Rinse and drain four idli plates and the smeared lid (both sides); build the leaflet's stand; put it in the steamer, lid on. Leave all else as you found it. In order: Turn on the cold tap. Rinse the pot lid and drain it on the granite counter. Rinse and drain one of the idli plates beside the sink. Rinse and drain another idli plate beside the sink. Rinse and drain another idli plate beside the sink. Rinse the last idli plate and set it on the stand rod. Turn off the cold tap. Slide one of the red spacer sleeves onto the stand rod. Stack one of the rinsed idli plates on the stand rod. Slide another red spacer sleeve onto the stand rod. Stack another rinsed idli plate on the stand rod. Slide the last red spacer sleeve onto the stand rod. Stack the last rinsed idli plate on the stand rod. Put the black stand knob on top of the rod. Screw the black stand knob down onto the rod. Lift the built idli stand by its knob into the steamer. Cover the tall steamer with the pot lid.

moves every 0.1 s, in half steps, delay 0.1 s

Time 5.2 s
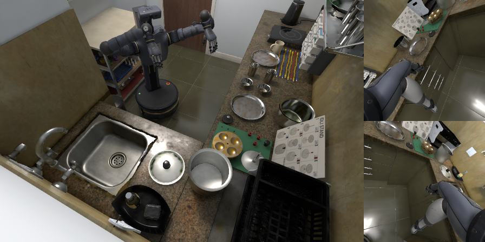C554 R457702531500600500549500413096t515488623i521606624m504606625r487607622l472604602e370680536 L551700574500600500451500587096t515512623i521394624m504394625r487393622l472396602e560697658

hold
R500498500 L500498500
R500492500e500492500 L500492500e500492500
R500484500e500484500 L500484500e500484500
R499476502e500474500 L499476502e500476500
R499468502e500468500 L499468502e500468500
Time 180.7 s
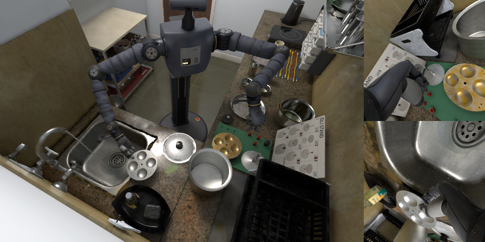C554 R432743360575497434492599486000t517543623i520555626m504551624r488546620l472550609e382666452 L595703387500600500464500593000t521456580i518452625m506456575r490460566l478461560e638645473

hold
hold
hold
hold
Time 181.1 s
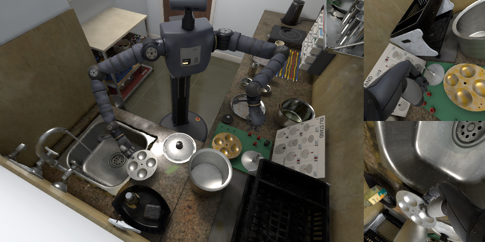C554 R432743360575497434492599486000t517543623i520555626m504551624r488546620l472550609e382666452 L595703387500600500464500593000t521456580i518452625m506456575r490460566l478461560e638645473

hold
hold
hold
hold
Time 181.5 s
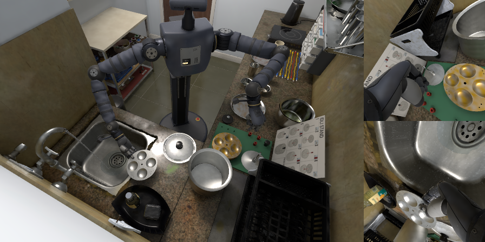C554 R432743360575497434492599486000t517543623i520555626m504551624r488546620l472550609e382666452 L595703387500600500464500593000t521456580i518452625m506456575r490460566l478461560e638645473

hold
hold
Rt503541473i499473485m501493497
hold
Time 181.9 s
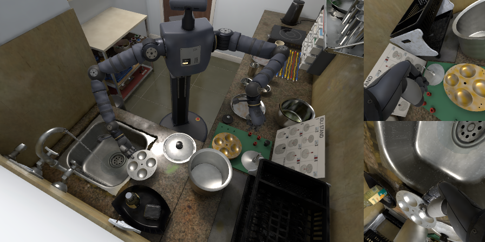C554 R432743360575497434492599486000t517543623i520555626m504551624r488546620l472550609e382666452 L595703387500600500464500593000t521456580i518452625m506456575r490460566l478461560e638645473

hold
hold
hold
hold
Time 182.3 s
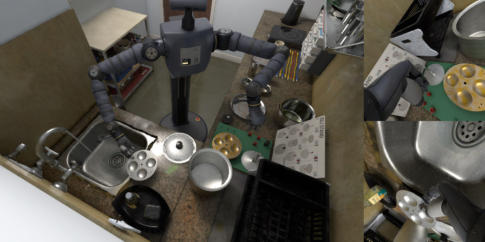C554 R432743360575497434492599486000t517543623i520555626m504551624r488546620l472550609e382666452 L595703387500600500464500593000t521456580i518452625m506456575r490460566l478461560e638645473

hold
hold
hold
hold
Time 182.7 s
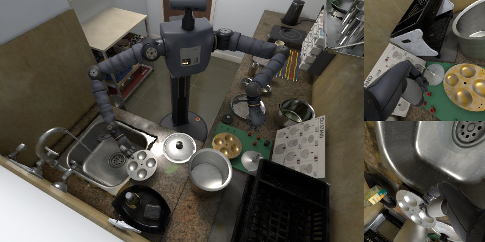C554 R432743360575497434492599486000t517543623i520555626m504551624r488546620l472550609e382666452 L595703387500600500464500593000t521456580i518452625m506456575r490460566l478461560e638645473

hold
hold
hold
hold
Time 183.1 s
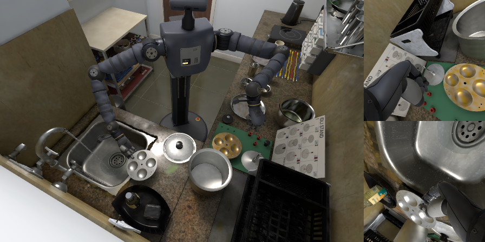C554 R432743360575497434492599486000t517543623i520555626m504551624r488546620l472550609e382666452 L595703387500600500464500593000t521456580i518452625m506456575r490460566l478461560e638645473

hold
hold
hold
hold
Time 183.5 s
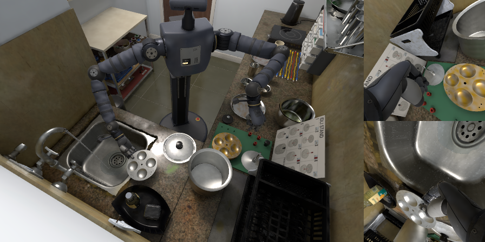C554 R432743360575497434492599486000t517543623i520555626m504551624r488546620l472550609e382666452 L595703387500600500464500593000t521456580i518452625m506456575r490460566l478461560e638645473

hold
hold
hold
hold
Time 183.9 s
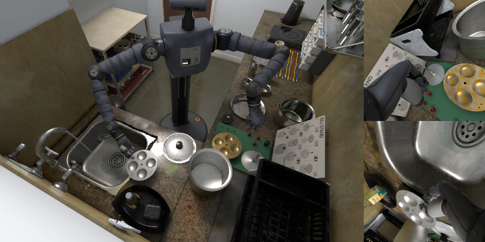C554 R432743360575497434492599486000t517543623i520555626m504551624r488546620l472550609e382666452 L595703387500600500464500593000t521456580i518452625m506456575r490460566l478461560e638645473

hold
hold
hold
hold
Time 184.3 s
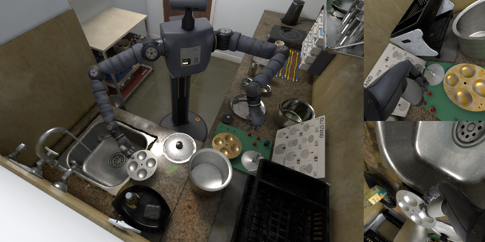C554 R432743360575497434492599486000t517543623i520555626m504551624r488546620l472550609e382666452 L595703387500600500464500593000t521456580i518452625m506456575r490460566l478461560e638645473

hold
Ri499473486
hold
hold
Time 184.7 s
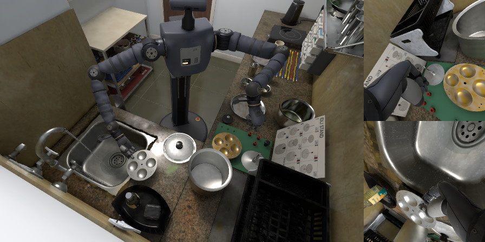C554 R432743360575497434492599486000t517543623i520555626m504551624r488546620l472550609e382666452 L595703387500600500464500593000t521456580i518452625m506456575r490460566l478461560e638645473

hold
hold
hold
hold
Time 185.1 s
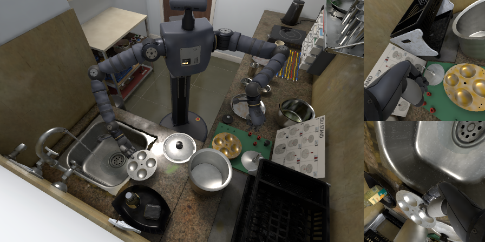C554 R432743360575497434492599486000t517543623i521555626m504551624r488546620l472550609e382666452 L595703387500600500464500593000t521456580i518452625m506456575r490460566l478461560e638645473

hold
hold
hold
hold
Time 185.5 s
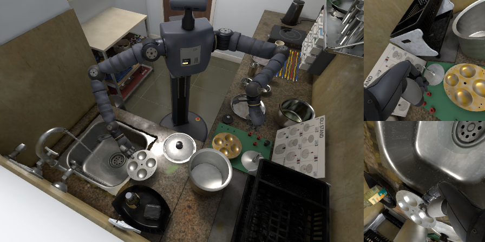C554 R432743360575497434492599486000t517543623i521555626m504551624r488546620l472550609e382666452 L595703387500600500464500593000t521456580i518452625m506456575r490460566l478461560e638645473

hold
hold
hold
hold
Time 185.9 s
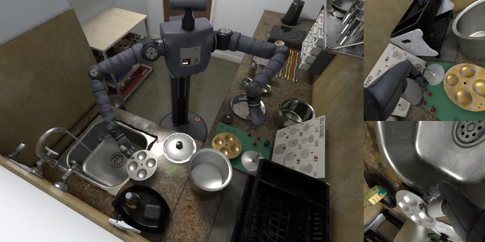C554 R432743360575497434492599486000t517543623i521555626m504551624r488546620l472550609e382666452 L595703387500600500464500593000t521456580i518452625m506456575r490460566l478461560e638645473

hold
hold
hold
hold
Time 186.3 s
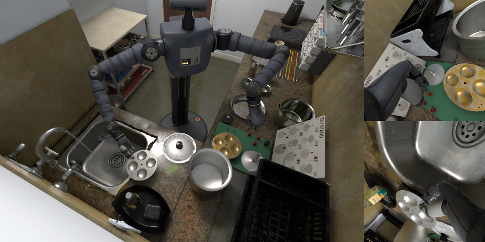C554 R432743360575497434492599486000t517543623i521555626m504551624r488546620l472550609e382666452 L595703387500600500464500593000t521456580i518452625m506456575r490460566l478461560e638645473

hold
hold
hold
hold
